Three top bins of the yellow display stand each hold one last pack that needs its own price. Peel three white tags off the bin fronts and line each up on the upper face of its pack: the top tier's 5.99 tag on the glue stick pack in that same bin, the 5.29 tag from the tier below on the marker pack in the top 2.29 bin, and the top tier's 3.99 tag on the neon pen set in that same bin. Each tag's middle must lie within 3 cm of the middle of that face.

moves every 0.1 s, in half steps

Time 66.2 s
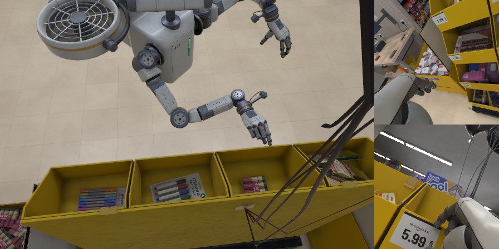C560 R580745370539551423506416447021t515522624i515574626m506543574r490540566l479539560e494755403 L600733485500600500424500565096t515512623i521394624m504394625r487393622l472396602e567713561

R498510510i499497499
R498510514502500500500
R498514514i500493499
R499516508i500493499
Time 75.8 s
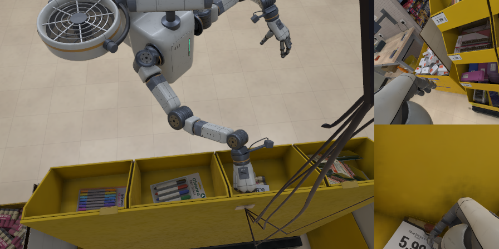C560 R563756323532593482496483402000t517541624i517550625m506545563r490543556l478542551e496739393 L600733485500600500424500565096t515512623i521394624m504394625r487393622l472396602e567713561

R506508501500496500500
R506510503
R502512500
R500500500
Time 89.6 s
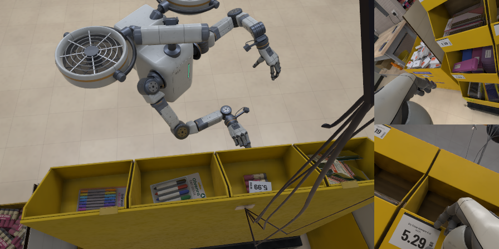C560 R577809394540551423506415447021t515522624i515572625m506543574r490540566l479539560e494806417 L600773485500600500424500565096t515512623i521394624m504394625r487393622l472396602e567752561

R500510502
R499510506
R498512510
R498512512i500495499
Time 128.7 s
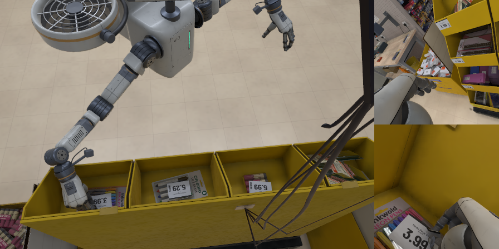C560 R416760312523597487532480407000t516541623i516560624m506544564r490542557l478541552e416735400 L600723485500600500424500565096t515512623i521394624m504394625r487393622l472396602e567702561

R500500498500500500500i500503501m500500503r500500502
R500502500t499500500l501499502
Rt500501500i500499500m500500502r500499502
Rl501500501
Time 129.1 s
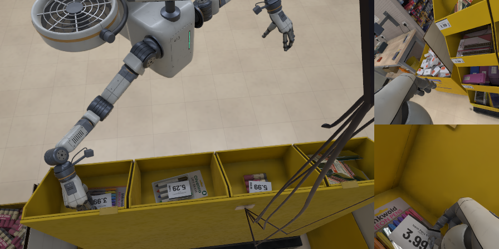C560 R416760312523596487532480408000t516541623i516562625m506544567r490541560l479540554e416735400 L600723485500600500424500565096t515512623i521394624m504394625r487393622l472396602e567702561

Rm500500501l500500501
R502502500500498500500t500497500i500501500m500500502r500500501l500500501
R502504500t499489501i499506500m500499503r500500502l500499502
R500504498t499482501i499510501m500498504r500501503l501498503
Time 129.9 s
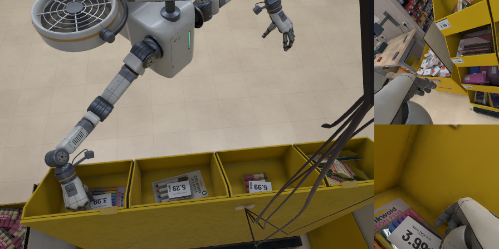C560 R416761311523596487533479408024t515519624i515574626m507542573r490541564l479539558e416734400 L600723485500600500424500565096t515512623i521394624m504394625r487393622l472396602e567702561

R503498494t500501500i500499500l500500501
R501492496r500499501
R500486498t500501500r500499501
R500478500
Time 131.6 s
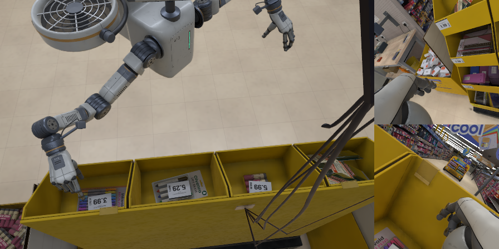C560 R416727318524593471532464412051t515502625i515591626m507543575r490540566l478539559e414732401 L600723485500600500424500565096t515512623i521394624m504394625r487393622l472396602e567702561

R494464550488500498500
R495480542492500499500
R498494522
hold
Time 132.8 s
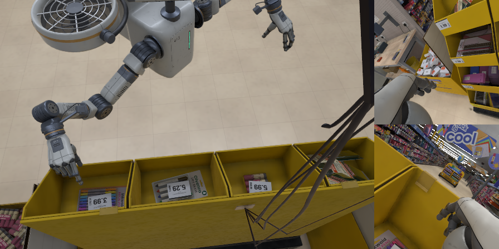C560 R414720328525590464532457415051t515501625i515591626m507543575r490540566l478539559e414736404 L600723485500600500424500565096t515512623i521394624m504394625r487393622l472396602e567702561

done
